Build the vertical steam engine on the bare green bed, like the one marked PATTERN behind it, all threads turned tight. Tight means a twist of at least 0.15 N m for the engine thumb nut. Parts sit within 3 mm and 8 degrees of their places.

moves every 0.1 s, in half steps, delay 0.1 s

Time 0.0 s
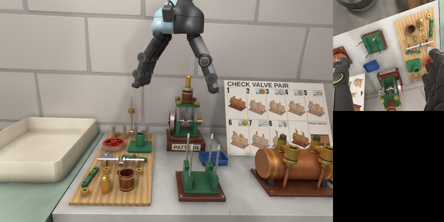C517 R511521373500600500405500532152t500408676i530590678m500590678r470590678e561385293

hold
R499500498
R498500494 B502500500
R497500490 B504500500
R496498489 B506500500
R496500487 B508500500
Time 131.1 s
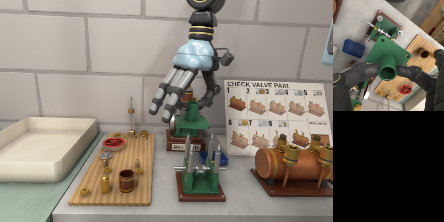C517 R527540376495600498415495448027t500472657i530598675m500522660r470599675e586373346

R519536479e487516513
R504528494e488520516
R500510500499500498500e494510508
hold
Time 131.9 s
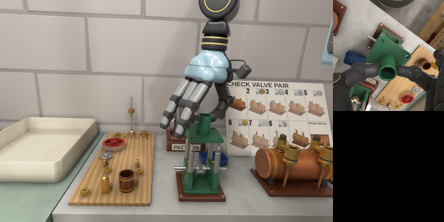C517 R530546372496600497415495448027t500472657i530598675m500522660r470599675e584375348

R500496500
R501498502
hold
hold
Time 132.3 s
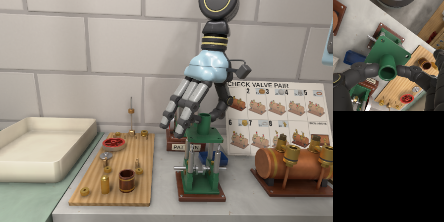C517 R530546372496600497415495448027t500472657i530598675m500522660r470599675e584375349

hold
R499498498
R499504498502498499500
R501508497502496499500
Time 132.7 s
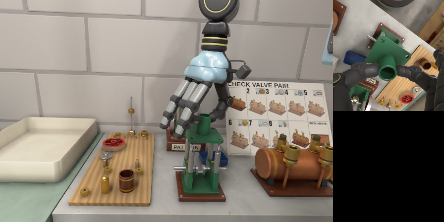C517 R530546372496600498415496447027t500472657i530598675m500522660r470599675e583375349

R501508497
R502506499
R502506499
R500506500
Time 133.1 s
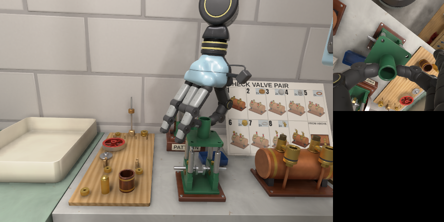C517 R531549372496600498416496446027t500472657i530598675m500522660r470599675e582376349

R500504500
R500500500
hold
hold
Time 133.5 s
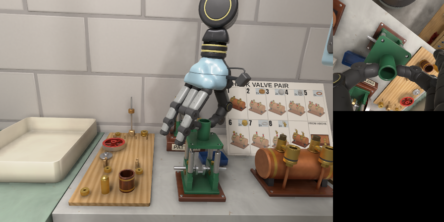C517 R531550372496600498416496446027t500472657i530598675m500522660r470599675e581377350

R500508500
R500520500t500513494i500499500m500479489
R500520500t500505498m500492497
R500512500t500499500i500501500m500499500
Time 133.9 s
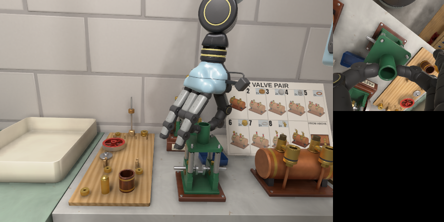C517 R531553372496600498416496446027t500472657i530596676m500522660r470599675e579379352

Ri500501500m500500499
Rt500499500m500500499
Rm500501500
Rt500497500m500502500
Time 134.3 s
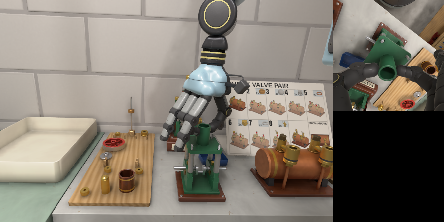C517 R530554372496600498416496446031t500470657i530598676m500524660r470599675e579380352

Rt500493500i500509495m500508500r500508495
Rt500492500i500515491m500509500r500514491
Rt500496500i500519487m500506500r500519487
Rt500500501i500516488r500515489
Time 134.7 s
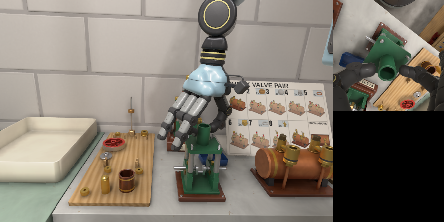C517 R530554372496600498416496446046t500463657i530611667m500532660r470612667e578380352

Rt500502501i500512491r500511491
R500498500i500507494
Ri500504497r500504497
Rt500501500
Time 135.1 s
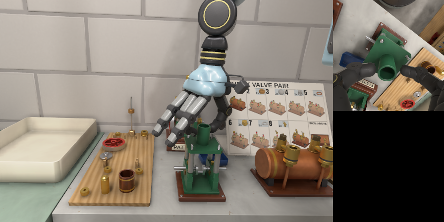C517 R530553372496600498416496446044t500465658i530623658m500532660r470624658e579380352

R502498499r500501499
R500496500
R500480500
R500452500r500504497
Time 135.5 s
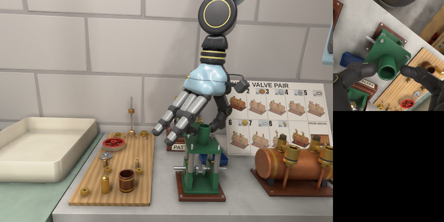C517 R530552372496600498416496446044t500465658i530625657m500532660r470621660e579379351

R497428499t500505500m500497500r500503497
R490418495500498500500t500506500m500495500
R466444492500494500500t500506500r500501499
R432494486500490500500t500504500m500495500
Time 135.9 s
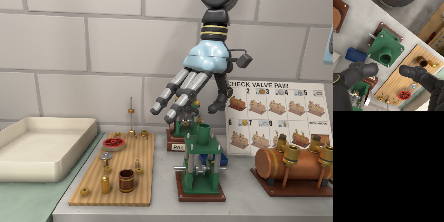C517 R528537371496600499417496445035t500470658i530625657m500528660r470624657e585370344

R408534483497486499500t500501499m500497499r500500501
R400550484497484499500t500506497i500497503m500489495r500494505
R404552483500484500500t500501500i500500499m500499500r500499500
R405552480501484502500t500502499i500499500m500495499r500500499
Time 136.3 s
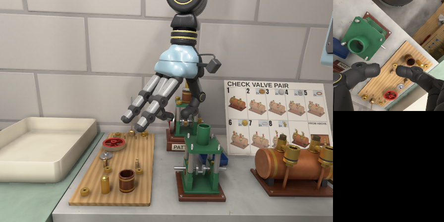C517 R508546368497600497423496436024t500474657i530623659m500521657r470619662e569379350

R404552483501484502500t500499501i500502498m500504503r500503497
R405552484501486502500t500499501r500503497
R406552482501486502500r500503497
R405550480501484502500
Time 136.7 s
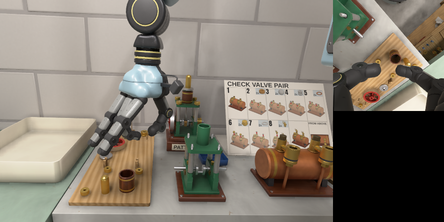C517 R488557364497600497430496428027t500474658i530625657m500524660r470616664e553391354

R406552482501484502500r500505496
R406552482501486502500
R406552482501486502500r500506495
R408552481501486502500r500505496
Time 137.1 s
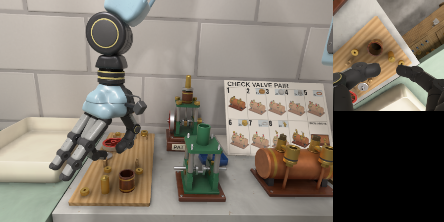C517 R468568360497600496439495421028t500473658i530625657m500525660r470620661e538405356

R422556485501488502500r500505496
R444560491501490502500
R469558495e470556505
R489552497501498502500
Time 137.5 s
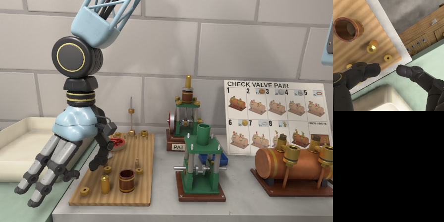C517 R456581358498600495445495417028t500473658i530625657m500525660r470623658e528419357

R497536499r500502498
R500516500
hold
hold
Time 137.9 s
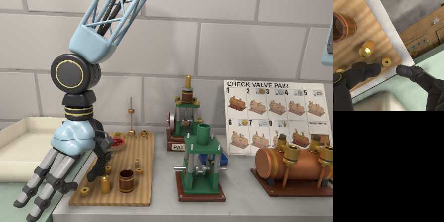C517 R455586358497600496445495417028t500473658i530625657m500525660r470623659e526423357

Rr500503497
hold
R502508499
R504524499
R504534499t500504500m500496500r500502498
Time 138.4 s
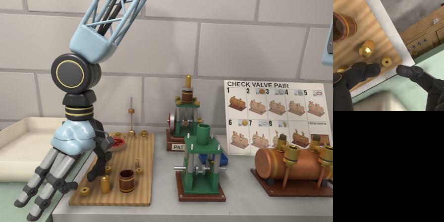C517 R455587358497600496445495417028t500473658i530625657m500525660r470622659e525424358

R503532501t500507500m500493500
R502522499t500505500m500495500
Rt500503500m500495500
Rt500498499m500499499
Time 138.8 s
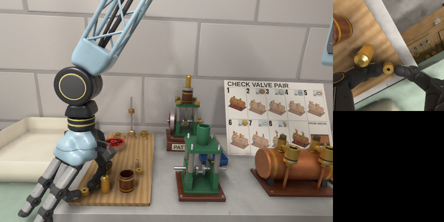C517 R456593358497600496445495417019t500478658i530625657m500520660r470621660e524428358

Rt500500499i500496503m500496498r500501499
Rt500502498i500493506m500493497r500497503
Ri500492506m500494497r500493506
Rt500504499i500492506m500494498r500492506
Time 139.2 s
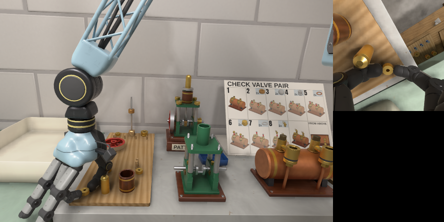C517 R456593358497600496445495417017t500477657i530620661m500518659r470619662e524428358

Ri500492506r500492506
Ri500492505r500494504
Rt500504499i500492505m500494498r500494504
Rt500504498i500492505
